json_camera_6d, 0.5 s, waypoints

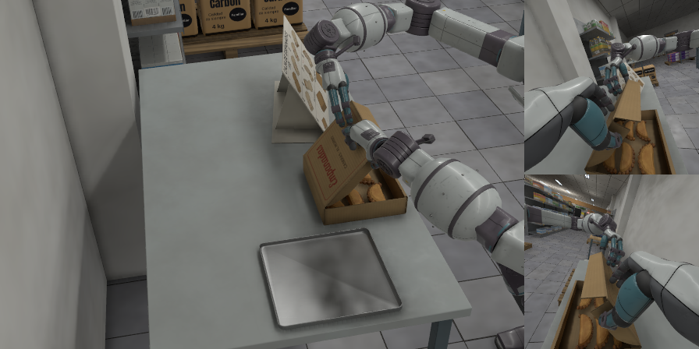R 243 -169 1866, 32 92 24, -19 31 -93, 73, tips 22 10 154, 29 103 155, 6 103 155. L 274 -57 1716, 7 39 92, 55 75 -36, 54, tips 21 -21 154, 30 -95 154, 6 -95 154. Base. Camera 1195, -5 -80 -60
{"right": {"position": [0.243, -0.169, 1.866], "rotation": [0.931, -0.250, -0.267, -0.186, 0.307, -0.934], "gripper": 0.073, "thumb": [0.022, 0.010, 0.154], "index": [0.029, 0.103, 0.155], "middle": [0.006, 0.103, 0.155]}, "left": {"position": [0.274, -0.057, 1.716], "rotation": [0.831, -0.533, 0.160, 0.552, 0.752, -0.360], "gripper": 0.054, "thumb": [0.021, -0.021, 0.154], "index": [0.030, -0.095, 0.154], "middle": [0.006, -0.095, 0.154]}, "base": [0.000, 0.000, 0.000]}

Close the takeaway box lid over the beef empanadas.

{"right": {"position": [0.286, -0.131, 1.907], "rotation": [0.929, -0.351, -0.119, -0.031, 0.245, -0.969], "gripper": 0.076, "thumb": [0.022, 0.009, 0.154], "index": [0.030, 0.107, 0.155], "middle": [0.006, 0.107, 0.155]}, "left": {"position": [0.319, -0.014, 1.749], "rotation": [0.920, -0.392, -0.006, 0.365, 0.862, -0.352], "gripper": 0.061, "thumb": [0.022, -0.017, 0.153], "index": [0.030, -0.100, 0.154], "middle": [0.006, -0.100, 0.154]}, "base": [0.000, 0.000, 0.000]}
